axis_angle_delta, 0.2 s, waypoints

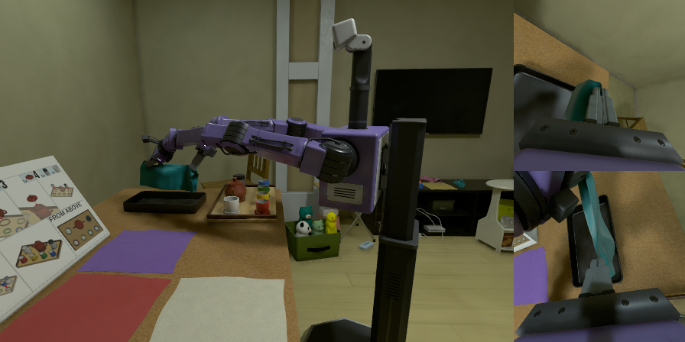R 683 132 160, 44 38 -81, 39 -90 -21, 2. L 856 211 176, 84 -4 -53, 32 -76 57, 2. Base. Camera -134 1045 410, 48 -85 -22, -87 -49 -1

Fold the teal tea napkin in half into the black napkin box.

right position: -1.1 2.7 -6.6; rotation: 0.46 -0.80 -0.39 0.1; gripper: 0.2
left position: -0.9 2.5 -6.9; rotation: 0.89 0.45 -0.04 7.2; gripper: 0.2
base: 0.0 0.0 -0.1
